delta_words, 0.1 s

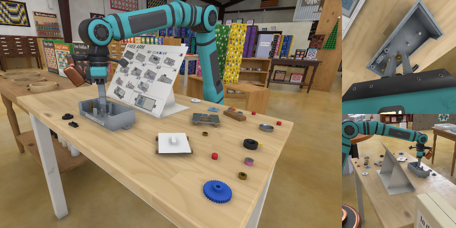R -240 203 642, 1 100 0, 27 -1 -96, 17. Base. Camera 277, 1 36 93, 100 -4 0

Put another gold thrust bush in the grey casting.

R left 11 down 6 away 3 tipaway 0 close 17 B500500500
